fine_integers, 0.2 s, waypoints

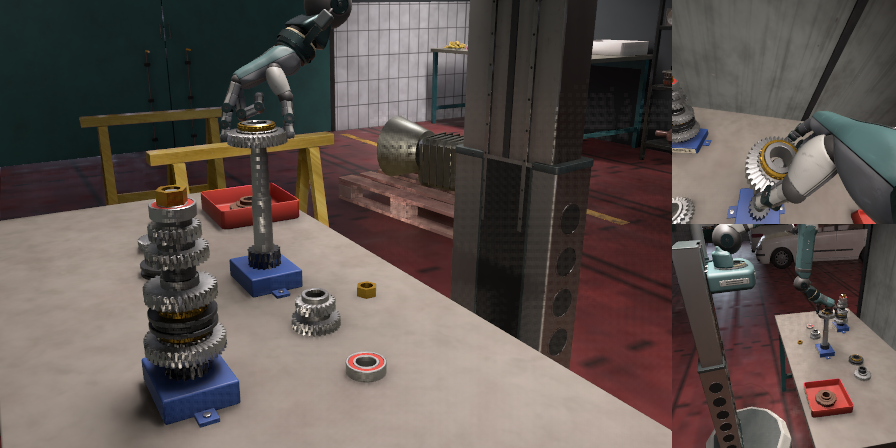R 516 -3 1028, 23 35 -91, 84 -55 0, 57, tips 15 -1 125, 14 96 126, 6 45 63. Base. Camera 983 873 1201, -54 -78 -31, -82 58 -2
51619,-253,102821,-25405,-13700,-5526,5683,1543,-143,12461,1423,9571,12573,636,4511,6273,0,0,0

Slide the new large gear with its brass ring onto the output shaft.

51538,-287,99711,-25417,-13697,-5545,4152,1843,4257,11961,1771,5284,12282,638,4513,6264,4,0,2
